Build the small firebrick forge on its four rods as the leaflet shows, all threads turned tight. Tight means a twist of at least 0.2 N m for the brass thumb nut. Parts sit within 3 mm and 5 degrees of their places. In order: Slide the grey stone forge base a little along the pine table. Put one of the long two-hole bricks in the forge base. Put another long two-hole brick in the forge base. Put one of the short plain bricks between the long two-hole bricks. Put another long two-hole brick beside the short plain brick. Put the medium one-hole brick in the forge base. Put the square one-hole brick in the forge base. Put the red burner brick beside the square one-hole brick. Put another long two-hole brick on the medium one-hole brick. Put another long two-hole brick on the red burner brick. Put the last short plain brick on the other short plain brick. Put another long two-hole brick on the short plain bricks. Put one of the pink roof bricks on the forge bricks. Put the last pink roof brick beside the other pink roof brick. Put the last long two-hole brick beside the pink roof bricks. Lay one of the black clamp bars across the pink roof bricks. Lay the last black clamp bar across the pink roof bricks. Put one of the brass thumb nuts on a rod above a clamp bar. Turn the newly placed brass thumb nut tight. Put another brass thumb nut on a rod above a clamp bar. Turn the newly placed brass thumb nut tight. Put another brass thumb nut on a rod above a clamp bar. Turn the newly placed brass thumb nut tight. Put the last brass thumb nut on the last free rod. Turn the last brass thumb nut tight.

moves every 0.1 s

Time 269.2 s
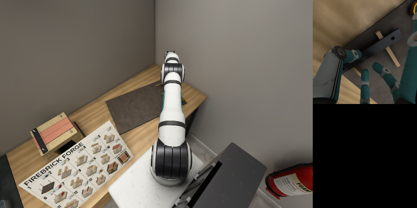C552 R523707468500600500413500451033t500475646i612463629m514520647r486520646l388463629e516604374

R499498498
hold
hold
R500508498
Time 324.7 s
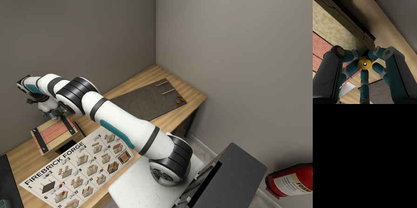C552 R351678371500600500577500564034t500475646i524492646m515520646r485520646l476492646e437584325

R502499500500446500500r500501500l499500500
R501498500500446500500
R501498500500446500500
R502499500500446500500
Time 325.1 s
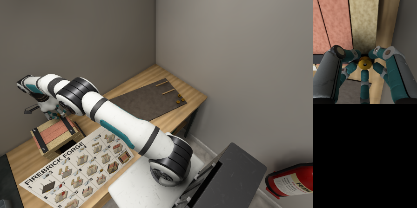C552 R351678371500600500508499600036t500474646i524492646m515521647r485521646l475492646e437584325

R502499500499446500500
R502499500499447500500
R502499500500447500500
R501498499500446500500
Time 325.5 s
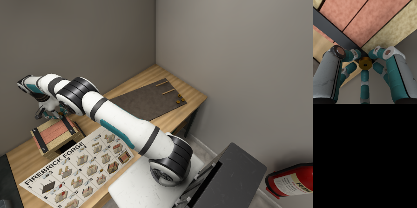C552 R351678371500600500435500576036t500474646i525492646m515521647r485521646l475492646e437584325

R501498499500446500500
R502499500500446500500
R502499500500446500500
R502499500500446500500
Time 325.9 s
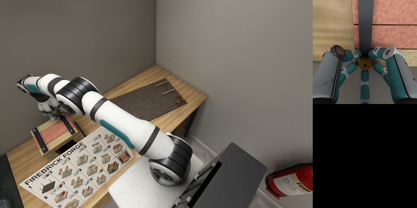C552 R351678371500600500400500506036t500474646i525492646m515521647r485521646l475492646e437584325

R502499500500446500500
R502499500500447500500
R502499500500447500500
R501499500500446500500
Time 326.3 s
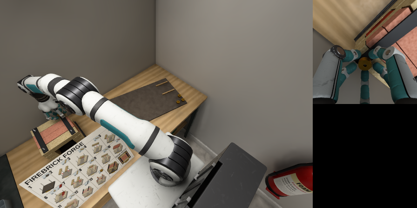C552 R351678371500600500425500433036t500474646i525492646m515521647r485521646l475492646e437584325

R501498500500446500500
R502498499500446500500
R502498499500446500500
R502499500500446500500
